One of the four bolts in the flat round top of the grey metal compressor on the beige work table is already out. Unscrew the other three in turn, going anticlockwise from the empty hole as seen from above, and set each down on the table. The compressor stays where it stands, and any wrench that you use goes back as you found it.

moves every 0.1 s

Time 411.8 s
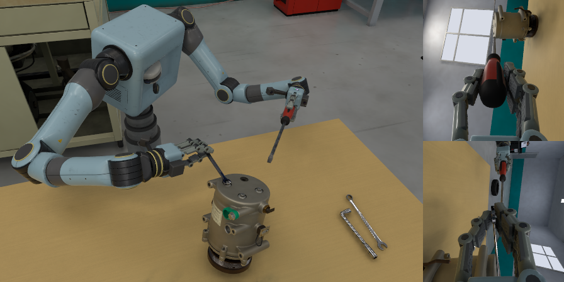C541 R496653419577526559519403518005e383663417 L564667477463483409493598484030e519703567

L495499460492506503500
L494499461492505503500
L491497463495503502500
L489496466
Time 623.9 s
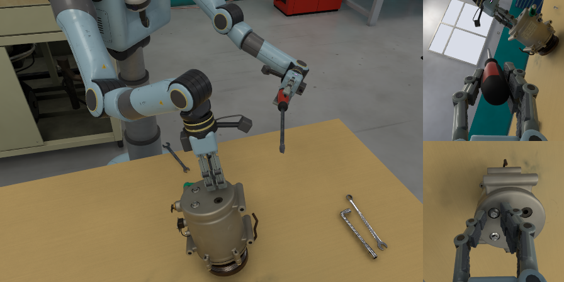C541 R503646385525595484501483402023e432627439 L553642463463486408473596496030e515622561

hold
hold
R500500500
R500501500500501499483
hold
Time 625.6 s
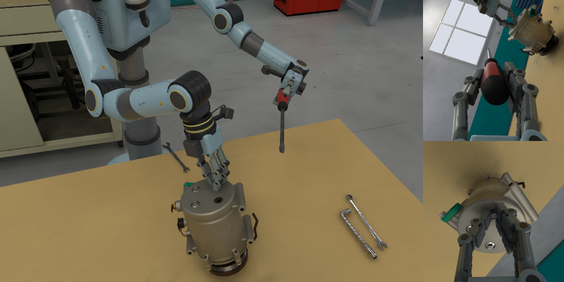C541 R503646385526595483581469451007e432628439 L553642463463486408473596496030e515622561

R500499500497487502500
hold
hold
hold
R500499500494478503500
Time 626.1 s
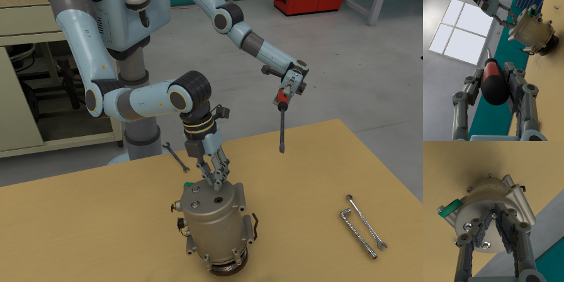C541 R503646385525595484584470455007e432628439 L553642463463486408473596496030e515622561

R500499500488456507500
R500499500485443510500
R500499500485442510500
R500499500485442510500
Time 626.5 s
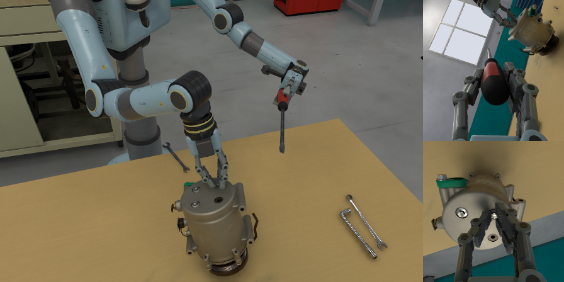C541 R503646385525595483596477513007e432628439 L553642463463486408473596496030e515622561

R500499500485442509500
R500499500485442509500
R500499500485441510500
R500499500484441510500
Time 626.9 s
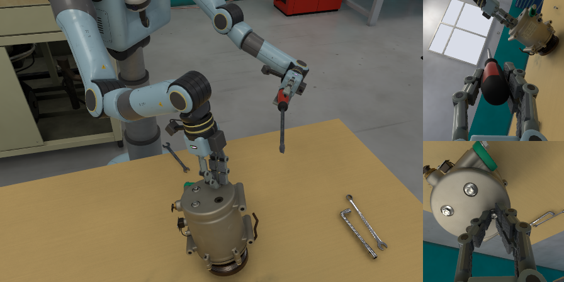C541 R503646385526595484550502587006e432627439 L553642463463486408473596496030e515622561

R500499500484442510500
R500499500485442509500
R500499501485442510500
R500499501485442510500
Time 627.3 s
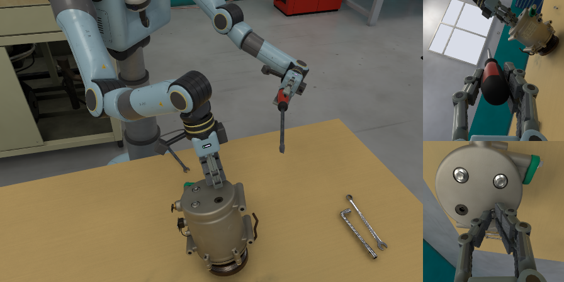C541 R503646385525595484471524593000e432627439 L553642463463486408473596496030e515622561

R501500501485442510500
R500501500485442510500
R500501500485442509500
R500501500487452508500
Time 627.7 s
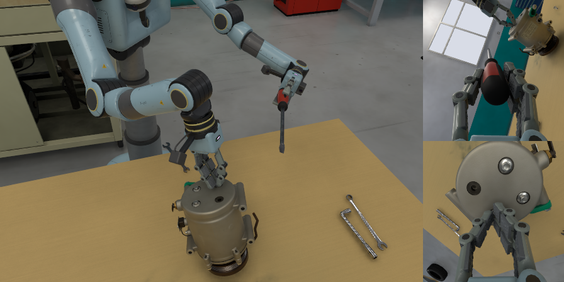C541 R503646385525595483412530538001e433627439 L553642463463486408473596496030e515622561

R500501501493473504500
hold
hold
R499499500500500500500
hold
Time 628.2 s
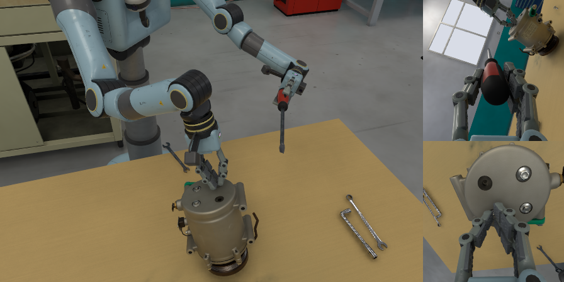C541 R503646385526595484405528514002e432627439 L553642463463486408473596496030e515622561

hold
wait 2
R500500501500500500522
hold
hold
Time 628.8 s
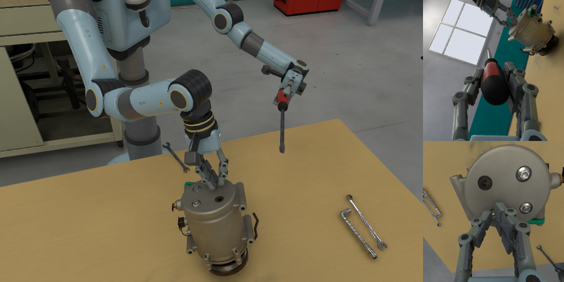C541 R503646385526595484405528514005e432627439 L553642463463486408473596496030e515622561

hold
R500499500500501500500
R500499500504516498500
R500499501509537494500
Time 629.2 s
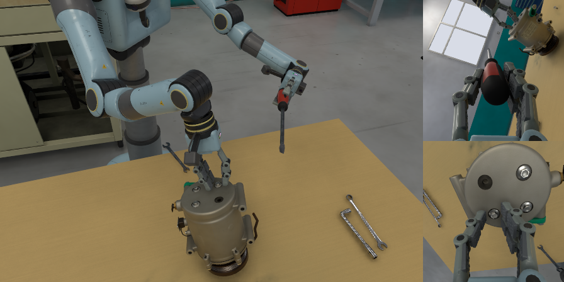C541 R503646385525595484406529521024e433627439 L553642463463486408473596496030e515622561

R500499501513552492500
R500500501515556491500
R500500500515557491500
R499500500514557490500
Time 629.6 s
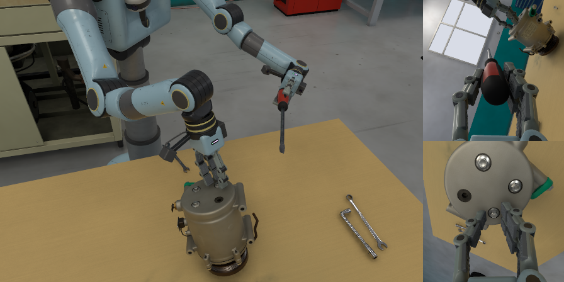C541 R503646385525596484450527582024e433627439 L553642463463486408473596496030e515622561

R499499500514557490500
R499499500515557490500
R499500500515557491500
R499500501515557491500
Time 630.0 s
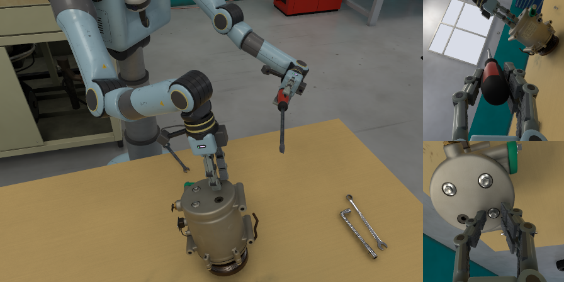C541 R503646385525595484526509596024e433627439 L553642463463486408473596496030e515622561

R499500501515557491500
R499499501514557490500
R499500501514557491500
R500500501514557491500
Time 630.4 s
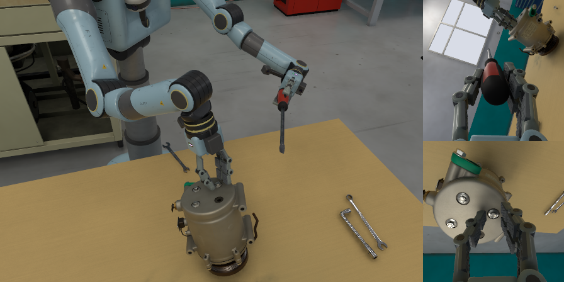C541 R503646385525595483581489557024e433628440 L553642463463486408473596496030e515622561

R500500501515557490500
R500500501515558490500
R499500501515558490500
R500499501514557491500
